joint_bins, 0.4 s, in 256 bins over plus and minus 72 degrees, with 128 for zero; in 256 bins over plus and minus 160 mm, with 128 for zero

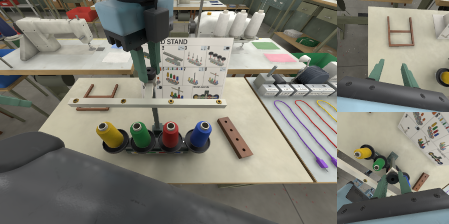R joints 158 -9 -93 73 -55 92 13, 414 128 1069, 2 1 -100, 93 -37 1, 29. L joints 142 126 -84 131 -88 85 8, 300 544 955, 50 2 -87, 4 -100 0, 46. Torso joints 327. Base. Head 17 53. Camera 210 21 1219, 57 17 -80, 29 -96 0

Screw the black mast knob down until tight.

129 128 127 129 128 127 207 32 128 128 128 128 128 128 128 107 128 128 128 128 128 128
